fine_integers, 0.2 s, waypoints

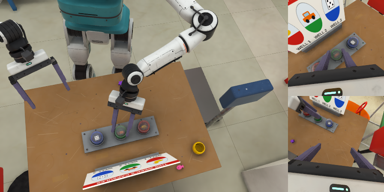R 506 -93 141, 43 34 -84, 62 -79 0, 128. L 598 183 61, 54 -11 -83, -20 -98 0, 49. Base. Camera 835 212 925, -42 6 -91, -5 99 9
50550,-9329,14127,-26867,-9275,-7998,12800,59810,18345,6067,29403,-3014,8824,4912,0,0,0

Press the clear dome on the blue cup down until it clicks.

50591,-9322,14079,-26869,-9274,-7986,12800,59805,18351,5923,29410,-3006,8732,4596,15,0,-3
